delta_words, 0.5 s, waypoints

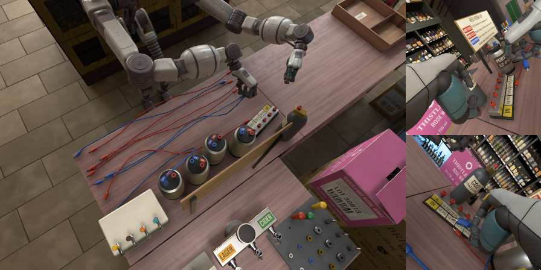R 278 1043 689, 3 93 -36, 75 -26 -61, 0, tips 24 48 134, 28 65 135, 9 56 79. L 491 990 760, -11 88 -45, 22 47 86, 10, tips 24 -36 133, 26 -80 135, 8 -54 93. Base. Camera 1184, 4 91 40, 100 -4 0

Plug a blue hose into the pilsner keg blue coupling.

R left 34 up 45 near 63 tipnear 17 ccw 11 tipleft 5t501509495i502492496m500500500 L right 0 tipaway 0 close 1t500500499i500500500m500500500 B500500500
